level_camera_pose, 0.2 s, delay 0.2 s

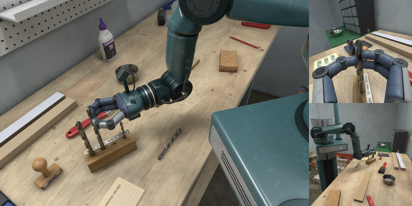R -176 360 346, -89 1 -46, -45 14 88, 3, tips 0 -10 107, 10 8 108, -10 8 108. Camera 494, -5 68 73, 100 8 0
R456590336411501454455514588003t500500500i500500500m500500500

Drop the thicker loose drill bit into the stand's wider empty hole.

R457590334411501454454503589000t500508495i500493496m500493496
